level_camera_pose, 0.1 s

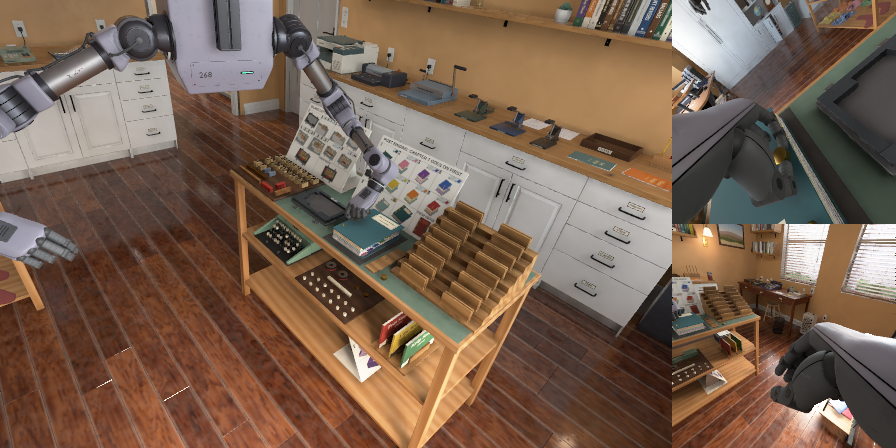R -528 560 650, 33 85 41, 90 -15 -41, 14, tips 15 32 125, 22 62 125, 5 61 126, -11 40 66, -27 37 60. L 147 817 1234, 1 100 -1, 79 0 61, 8, tips 16 -29 108, 22 -58 108, 5 -45 62, -12 -43 56, -28 -40 51. Base. Camera 867, 5 56 82, 100 -8 0
R368640412533585541590485459014t500500500i500500500m500500500r500500500l500500500 L537704558501600499579500561008t500500500i500500500m500500500r500500500l500500500 B500500500

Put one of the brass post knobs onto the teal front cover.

L537703558501600499567500575006t500499500i500501500
